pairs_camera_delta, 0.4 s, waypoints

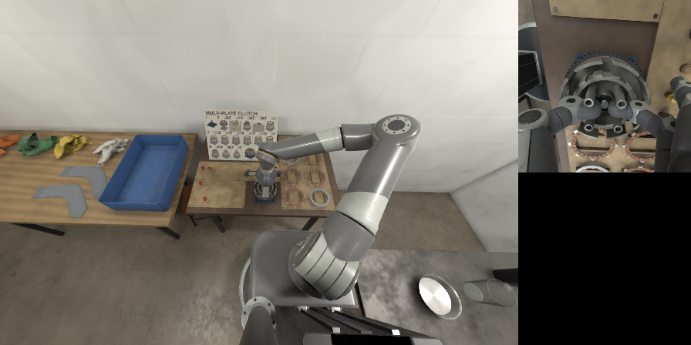R 32 80 910, -1 55 83, 2 -83 55, 8, tips 0 -16 153, 30 99 174, 0 15 155, -30 99 174. Camera 875, 0 -55 -84

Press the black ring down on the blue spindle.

position x=+0 y=-3 z=-5 rotation rx=+0.2 ry=+0.2 rz=+0.0 grip=-8 thumb thumb_x=+0 thumb_y=+4 thumb_z=+2 index index_x=+0 index_y=-4 index_z=+2 middle middle_x=+0 middle_y=-4 middle_z=+1 ring ring_x=+0 ring_y=-4 ring_z=+2
